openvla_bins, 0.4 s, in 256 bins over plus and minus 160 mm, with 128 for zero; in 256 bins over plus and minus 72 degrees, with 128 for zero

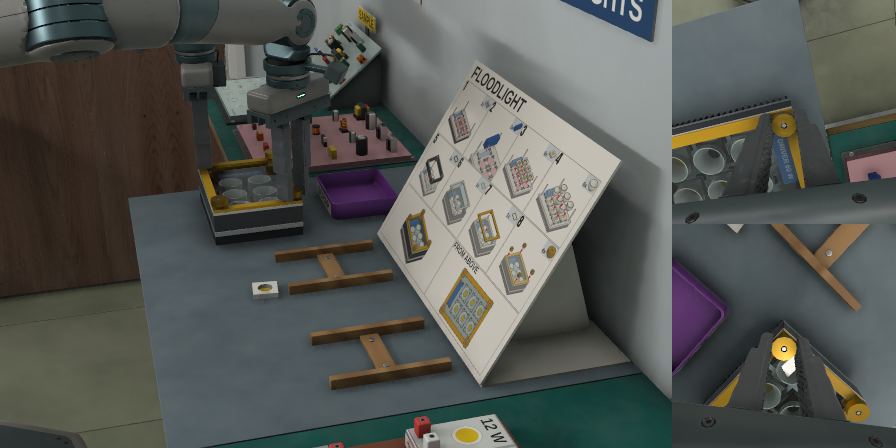R -65 -53 1493, 2 91 42, -66 33 -67, 24. L -217 -110 1619, 2 91 42, -14 -41 90, 24. Base. Camera 657, -2 -91 -42

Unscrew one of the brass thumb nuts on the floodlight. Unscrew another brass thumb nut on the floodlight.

128 128 128 126 53 93 0 128 128 128 126 53 93 0 128 128 128
